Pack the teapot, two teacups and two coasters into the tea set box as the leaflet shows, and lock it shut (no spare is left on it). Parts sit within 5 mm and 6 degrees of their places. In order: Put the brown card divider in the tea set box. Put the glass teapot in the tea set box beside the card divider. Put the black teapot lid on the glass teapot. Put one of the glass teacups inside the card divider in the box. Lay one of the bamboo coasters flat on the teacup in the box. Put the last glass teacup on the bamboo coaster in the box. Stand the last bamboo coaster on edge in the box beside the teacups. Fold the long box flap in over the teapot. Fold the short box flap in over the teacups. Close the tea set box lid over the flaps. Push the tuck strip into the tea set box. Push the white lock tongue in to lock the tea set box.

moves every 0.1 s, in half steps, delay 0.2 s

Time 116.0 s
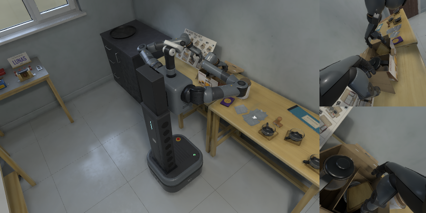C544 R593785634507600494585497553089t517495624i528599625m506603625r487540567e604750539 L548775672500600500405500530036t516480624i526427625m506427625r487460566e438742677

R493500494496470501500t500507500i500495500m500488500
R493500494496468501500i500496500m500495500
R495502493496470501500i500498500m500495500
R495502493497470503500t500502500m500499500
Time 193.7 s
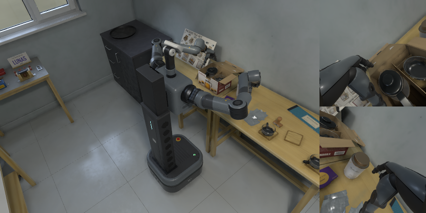C544 R640780566504600498553499585071t517487622i529605623m506544575r487540567e581727470 L577775666500600500413500450070t517513622i529396624m506457575r487460566e468736683

R568516400500506500500
R564518402499506498500
R563520400497506499500
R565524399497506499500
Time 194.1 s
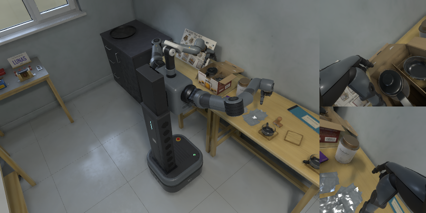C544 R654784545504600498557499582071t517487622i529605623m506544575r487540567e574718467 L577775667500600500413500450070t517513622i529396624m506457575r487460566e468736683

R564526402500506500500
R563530404500506500500 L500500500
R563534404499506498500
R561540407499506498500
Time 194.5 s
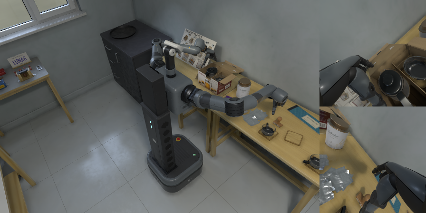C544 R667788526505600498560499580071t517487622i529605623m506544575r487540567e575719467 L577775666500600500413500450070t517513622i529396624m506457575r487460566e468736683

R560546408497506499500
R558556410497506499500
R555562418499506498500
R546572429499506498500
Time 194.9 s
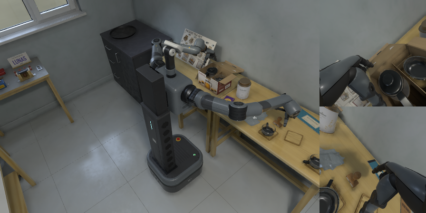C544 R682798502505600497564499577071t517487622i529605623m506544575r487540567e580728468 L577775666500600500413500450070t517513622i529396624m506457575r487460566e468736683

R537572446
R524556466497504499500
R513536482
R505516492
